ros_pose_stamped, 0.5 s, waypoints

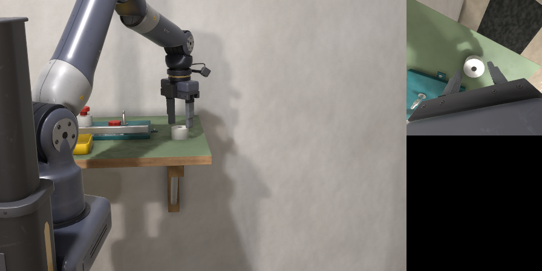R 540 -220 47, 0 -1 -100, -64 -76 0, 62. Camera -867 -366 406, 96 5 -27, 6 -100 0
pose: {position: {x: 0.5399, y: -0.2203, z: 0.0472}, orientation: {x: 0.939, y: -0.343, z: 0.001, w: 0.003}}
gripper: {position: 0.0617}

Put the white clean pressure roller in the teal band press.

pose: {position: {x: 0.5409, y: -0.2189, z: 0.0196}, orientation: {x: 0.939, y: -0.343, z: 0.002, w: 0.003}}
